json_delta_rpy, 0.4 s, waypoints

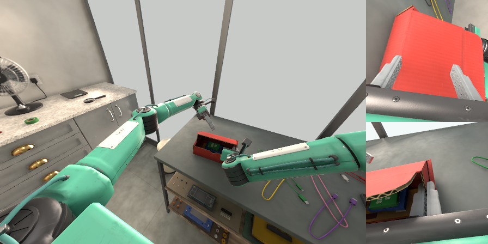R 622 -9 95, 91 2 -41, 1 -100 -2, 2. L 717 131 126, -47 -73 -50, -71 -3 70, 80. Base. Camera 137 39 548, 74 36 -57, 44 -90 0

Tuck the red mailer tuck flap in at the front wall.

{"right": {"position": {"x": -0.2, "y": 0.4, "z": 0.3}, "rotation": {"roll": 0.2, "pitch": -0.3, "yaw": 0.0}, "grip": 0.00}, "left": {"position": {"x": -9.1, "y": -22.5, "z": -37.0}, "rotation": {"roll": 0.4, "pitch": 0.0, "yaw": -0.1}}, "base": {"forward": 0.0, "left": -0.1, "turn_left": 0.0}}
